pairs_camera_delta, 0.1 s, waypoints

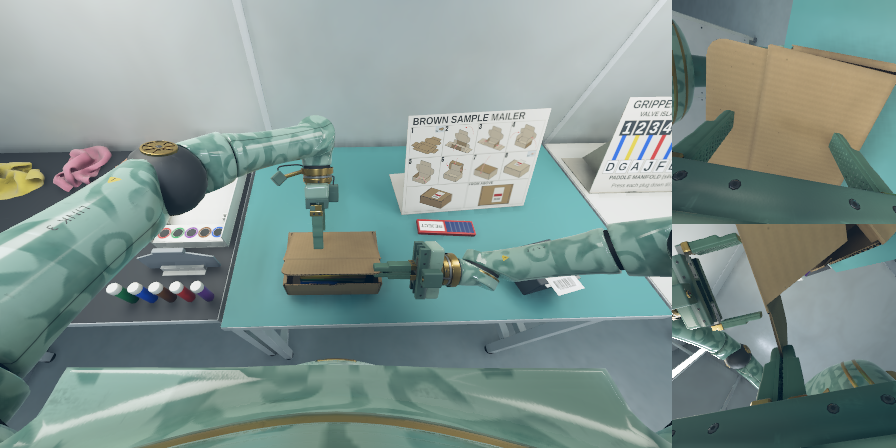R 89 95 517, -100 0 -1, 0 95 31, 2. L -37 23 586, 2 95 30, -1 -30 95, 110. Base. Head 0 55. Camera 668, 0 -57 -82

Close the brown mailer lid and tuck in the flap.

R: position x=+0 y=+2 z=+2 rotation rx=+2.5 ry=+0.0 rz=+0.0 grip=-2 | L: position x=+12 y=+26 z=+11 rotation rx=+0.6 ry=-0.6 rz=-0.2 | base forward=+0 left=+0 turn_left=+0.0 | head pan=+0.8 tilt=-0.5
